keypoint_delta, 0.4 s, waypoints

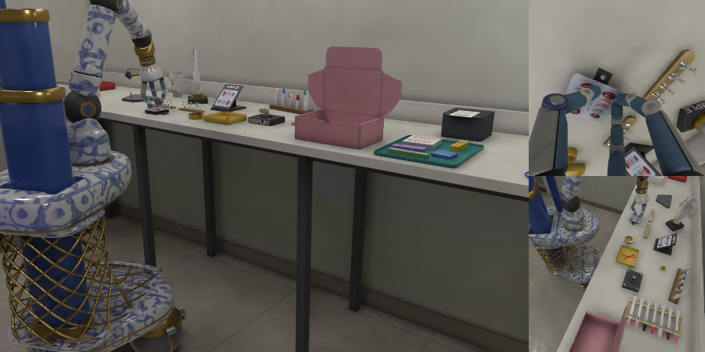R -424 315 1973, 12 98 16, 60 -20 77, 19, tips 0 -35 147, 7 4 147, -7 4 147. Base. Camera 1153, 0 30 95, 100 1 0

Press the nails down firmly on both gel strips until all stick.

R499500503501499501496502494t500501501i499500500m500500500
